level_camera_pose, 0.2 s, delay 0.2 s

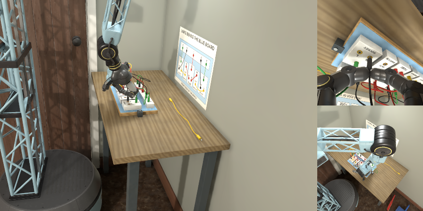R -106 532 1167, 28 89 36, -80 0 60, 1, tips 0 -14 158, 30 125 156, 0 10 160, -30 121 161. Camera 616, 4 44 90, 100 -8 0
R473633542528589536420500560001t500500500i500500500m500500500r500500500

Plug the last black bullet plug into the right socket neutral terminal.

R473636542528589536420500561000t500504498i500499501m500493498r500504496
